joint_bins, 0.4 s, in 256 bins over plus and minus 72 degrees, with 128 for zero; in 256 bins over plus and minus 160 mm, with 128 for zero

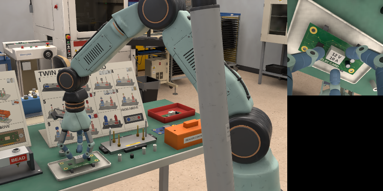R joints -19 23 100 -4 48 127, 451 163 910, 0 0 -100, -26 -97 0, 38, tips 0 -27 147, 23 13 146, -24 14 146. Torso joints 227. Base. Camera -362 715 1394, 66 -70 -29, -73 -69 0

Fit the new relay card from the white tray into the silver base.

128 129 129 128 126 128 68 128 128 128 128 128 128 128 128 128 128 128 128 128
